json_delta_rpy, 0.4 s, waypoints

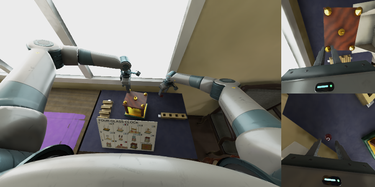R 710 -179 855, 12 8 -99, -54 84 0, 60. L 595 132 1020, -1 0 -100, -100 0 1, 24. Base. Camera 131 5 1631, 58 4 -81, 7 -100 0

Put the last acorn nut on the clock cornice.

{"right": {"position": {"x": 0.0, "y": 0.0, "z": 0.1}}, "left": {"position": {"x": 0.4, "y": 0.0, "z": -8.2}, "rotation": {"roll": -0.5, "pitch": 0.0, "yaw": 0.5}, "grip": 0.01}, "base": {"forward": 0.1, "left": 0.1, "turn_left": 0.0}}
